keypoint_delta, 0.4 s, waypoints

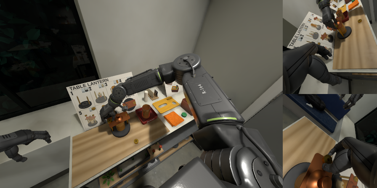R -178 454 311, 1 100 1, -93 2 -37, 11, tips 13 23 104, 13 56 105, 6 37 57, -8 34 51, -18 33 46. L -392 384 139, 1 100 0, -49 0 -87, 60, tips 13 -3 105, 20 -76 105, 5 -76 105, -9 -34 55, -18 -33 50. Base. Camera 590, 0 64 77, 100 0 0

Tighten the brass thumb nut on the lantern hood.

R501499501488502486506500508t502513497i502487496m500500497r500500497l500501497 L499500500498500497503501504t500500500i500500500m500500499r500500499l500500500 B500500500
